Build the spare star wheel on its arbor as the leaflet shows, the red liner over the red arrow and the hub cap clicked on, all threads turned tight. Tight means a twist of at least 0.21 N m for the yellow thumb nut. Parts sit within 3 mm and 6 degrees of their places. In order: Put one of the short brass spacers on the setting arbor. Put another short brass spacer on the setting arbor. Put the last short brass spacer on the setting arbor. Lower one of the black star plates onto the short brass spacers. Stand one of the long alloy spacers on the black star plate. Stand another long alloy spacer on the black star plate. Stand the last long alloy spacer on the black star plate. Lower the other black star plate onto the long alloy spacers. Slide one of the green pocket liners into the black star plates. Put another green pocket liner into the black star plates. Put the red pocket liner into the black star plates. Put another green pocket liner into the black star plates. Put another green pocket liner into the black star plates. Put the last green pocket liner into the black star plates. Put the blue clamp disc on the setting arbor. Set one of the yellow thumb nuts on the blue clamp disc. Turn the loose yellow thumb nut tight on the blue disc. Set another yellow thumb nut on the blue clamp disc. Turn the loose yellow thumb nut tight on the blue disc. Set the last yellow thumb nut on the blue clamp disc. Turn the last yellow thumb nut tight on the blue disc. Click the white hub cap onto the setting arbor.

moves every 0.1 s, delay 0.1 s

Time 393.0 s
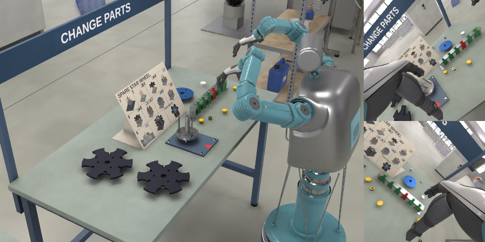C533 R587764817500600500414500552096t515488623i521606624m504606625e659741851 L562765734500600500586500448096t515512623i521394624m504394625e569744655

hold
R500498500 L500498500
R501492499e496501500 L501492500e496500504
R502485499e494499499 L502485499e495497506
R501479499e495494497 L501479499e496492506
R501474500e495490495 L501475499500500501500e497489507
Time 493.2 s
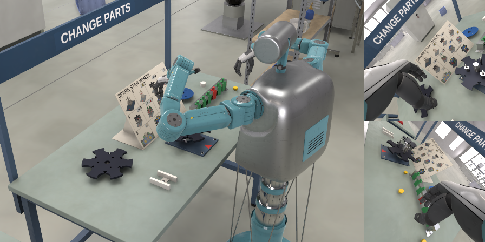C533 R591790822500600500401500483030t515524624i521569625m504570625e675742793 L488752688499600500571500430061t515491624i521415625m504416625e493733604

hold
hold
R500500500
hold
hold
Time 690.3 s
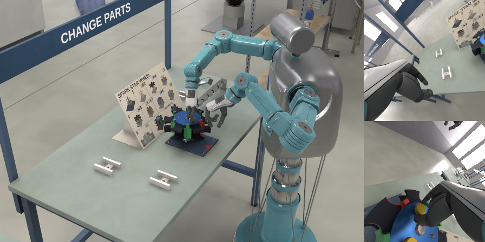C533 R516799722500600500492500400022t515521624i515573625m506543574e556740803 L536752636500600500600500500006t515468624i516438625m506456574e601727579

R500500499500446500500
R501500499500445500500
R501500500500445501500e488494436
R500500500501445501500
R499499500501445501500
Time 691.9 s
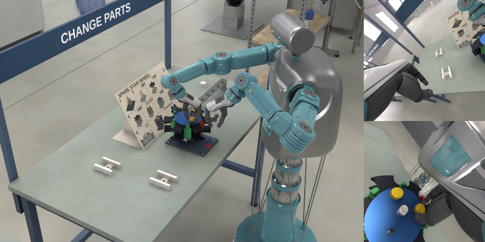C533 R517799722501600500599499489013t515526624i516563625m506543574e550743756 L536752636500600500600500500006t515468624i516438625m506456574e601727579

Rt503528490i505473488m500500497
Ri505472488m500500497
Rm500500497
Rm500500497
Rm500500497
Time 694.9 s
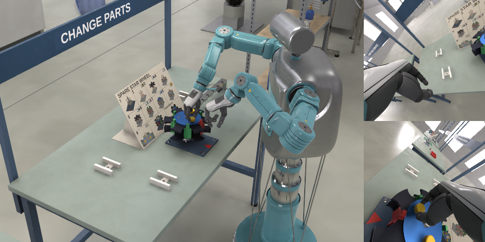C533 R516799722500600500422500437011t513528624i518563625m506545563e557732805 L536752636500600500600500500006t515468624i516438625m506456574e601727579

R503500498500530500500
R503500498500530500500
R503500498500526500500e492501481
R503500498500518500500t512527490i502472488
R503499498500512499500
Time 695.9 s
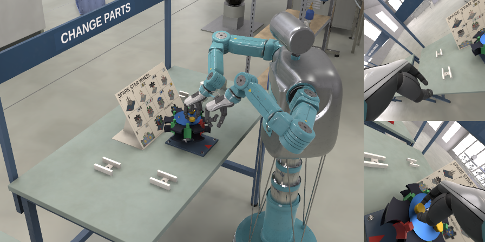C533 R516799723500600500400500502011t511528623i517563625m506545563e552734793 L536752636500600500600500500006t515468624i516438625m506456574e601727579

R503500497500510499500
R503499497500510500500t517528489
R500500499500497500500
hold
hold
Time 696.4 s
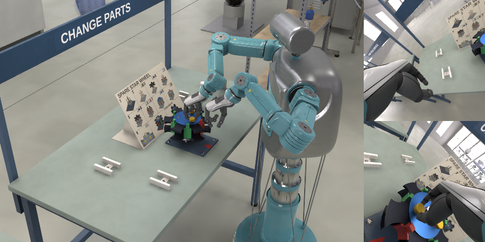C533 R516799723500600501400500507011t513528624i517562625m506545563e552735792 L536752636500600500600500500006t515468624i516438625m506456574e601727579

hold
hold
R501500498500505500500t516529489i503474489
R501500498500508500500
R501500497500509500500
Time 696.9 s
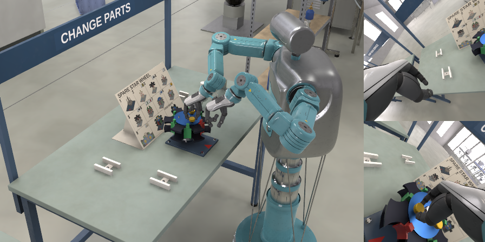C533 R516799724500600501400500509011t514527624i518562625m506545563e552735792 L536752636500600500600500500006t515468624i516438625m506456574e601727579

R501500496499508500500i502473488
hold
Rt511522493i502477491
R500499497t505508498i503492498
Rt500499500i502501500
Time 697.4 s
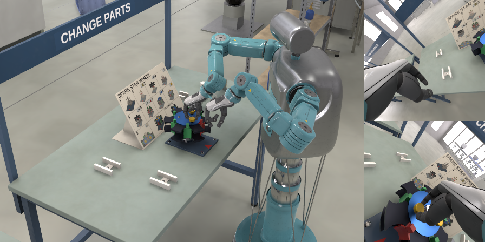C533 R516799724500600501401500517011t513527624i518562625m506545563e551735790 L536752636500600500600500500006t515468624i516438625m506456574e601727579

R500498496500501500500t500499500i500501500
Rt501499500i501502500
Rt502498500i501502500
Rt502496500i500506500m500500502
Rt502495500i498507500m500499506
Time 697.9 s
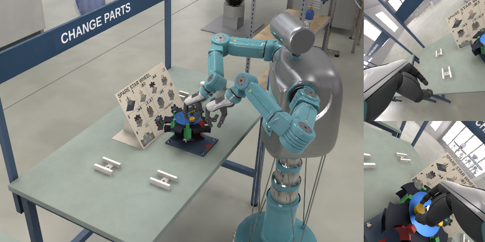C533 R516798723500600500402500518017t513524624i519566626m506545563e551735789 L536752636500600500600500500006t515468624i516438625m506456574e601727579

Rt501498500i497505500m500498507
R500498500t501500500m500499507
R501487500i498500500m500500505
R501474502t501498501i499503500e502482505
R503464510m500501502
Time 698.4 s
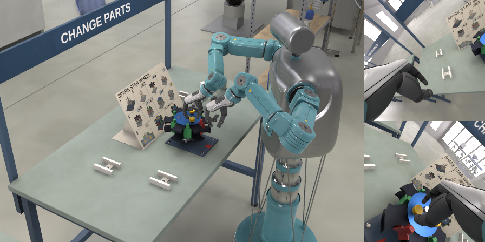C533 R516795723500600500402499518022t515521624i516572626m506543573e551734789 L536752636500600500600500500006t515468624i516438625m506456574e601727579

R504460520500499500500t500498500
R506464527500495500500
R507472529500488499500
R507483530500479499500
R507492532500471500500e531499551
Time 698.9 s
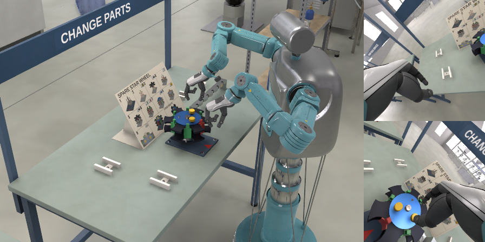C533 R519777736500600500400500501026t515519624i516575626m506544574e560724808 L536752636500600500600500500006t515468624i516438625m506456574e601727579

R508498533500466500500
R508500534500464499500
R508501534500464499500
R507500533500464500500
R507500533500464500500
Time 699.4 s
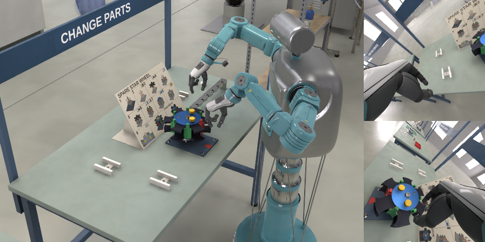C533 R523776752500600500416500446026t515519624i516575626m506544574e576727828 L536752636500600500600500500006t515468624i516438625m506456574e601727579

R507500532501465500500
R505500525500471500500
R504500517500480500500
R502500509500489500500
R501500503
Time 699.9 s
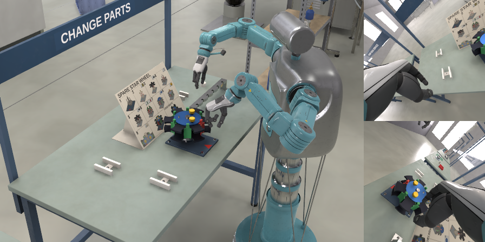C533 R526776765500600500451499413026t515519624i516575626m506544574e587731836 L536752636500600500600500500006t515468624i516438625m506456574e601727579

hold
hold
hold
hold
B499498495
B497494482
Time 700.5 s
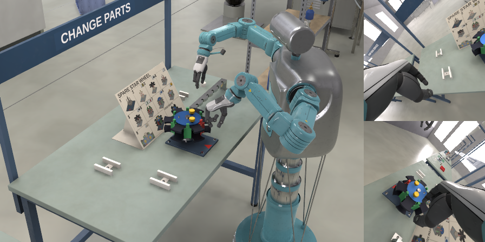C533 R526776765500600500453500412026t515519624i516575626m506544574e588732837 L536752636500600500600500500006t515468624i516438625m506456574e601727579

B494488465
B492483450
B490480442
B490480441
B491482447
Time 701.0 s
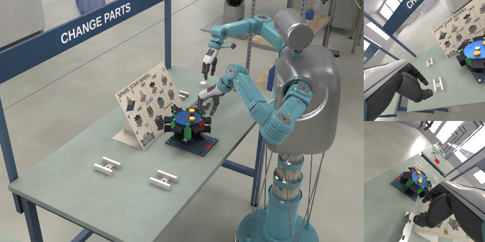C533 R541776791500600500439500421026t515519624i516575626m506544574e610732849 L529752662500600500599500483006t515468624i516438625m506456574e586727592

B493486459
B496492476
hold
hold
hold
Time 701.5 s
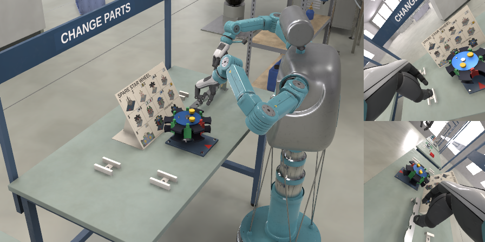C533 R553776806500600499431499428026t515519624i516575626m506544574e632732858 L527752678500600500596500473006t515468624i516438625m506456574e574727606

hold
hold
hold
hold
hold
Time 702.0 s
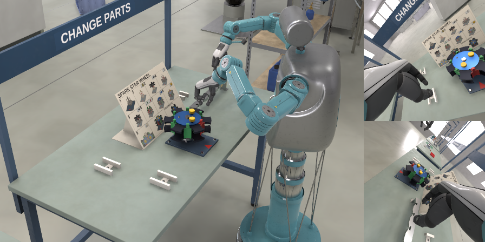C533 R553776805500600500431500428026t515519624i516575626m506544574e631732857 L527752678500600500596500473006t515468624i516438625m506456574e575727606

hold
R504506508500495500500
R509514516500489500500
R515523527500483500500
R519529535500478500500
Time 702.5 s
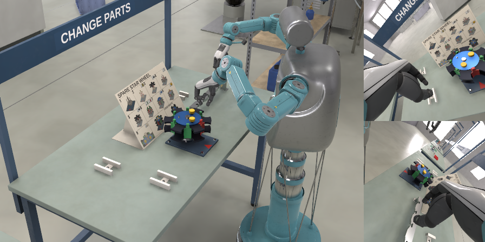C533 R555780810500600500439500421026t515519624i516575626m506544574e633733858 L527752678500600500596500473006t515468624i516438625m506456574e575727606

R520532539500476500500
R520532538500475500500
R520532538501475500500
R521532538501474500500
R521533539500474500500
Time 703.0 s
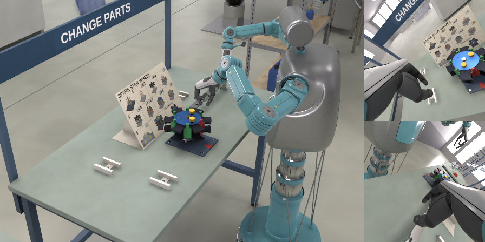C533 R566797830500600499479499402026t515519624i516575626m506544574e638739859 L527752678500600500596500473006t515468624i516438625m506456574e575727606

R520533538500475500500e489506498
R520532538501475500500
R520531538501475500500
R521533538501475500500
R520532537501475500500
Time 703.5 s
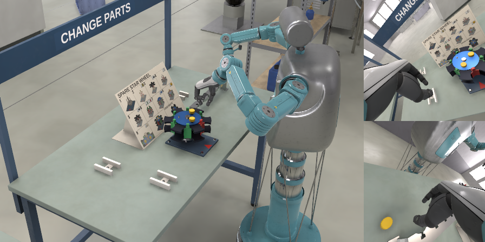C533 R578814850500600499524499403026t515519624i516575626m506544574e633744858 L527752678500600500596500473006t515468624i516438625m506456574e574727606

R516525530501480500500
R511518522501486500500
R506510512502492500500
hold
hold
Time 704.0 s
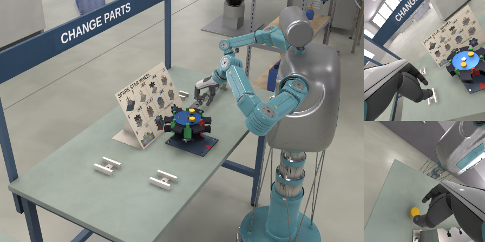C533 R584824862500600500549500413026t515519624i516575626m506544574e627749855 L527752678500600500596500473006t515468624i516438625m506456574e574727606

R499500500500500500500
hold
hold
R500504499
R500508499
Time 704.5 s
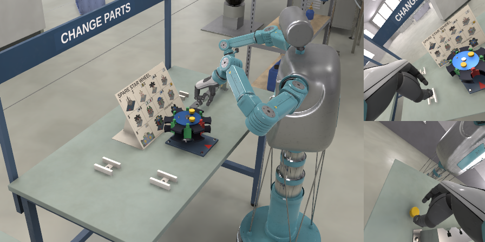C533 R584824862500600500549500413026t515519624i516575626m506544574e626750855 L527752678500600500596500473006t515468624i516438625m506456574e574727606

R499515499
R499519500
R499517500
R499511499
R500506499
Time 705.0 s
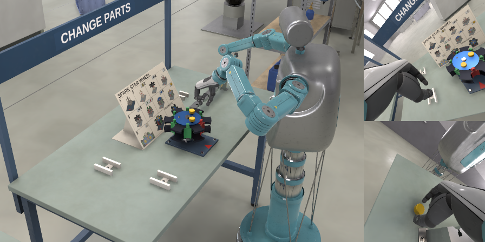C533 R584832862501600500549499413026t515519624i516575626m506544574e624753853 L527752678500600500596500473006t515468624i516438625m506456574e574727606

hold
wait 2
Rt500505500i499494500
hold
Rt500505500i500494500
Rt500504500i500493500
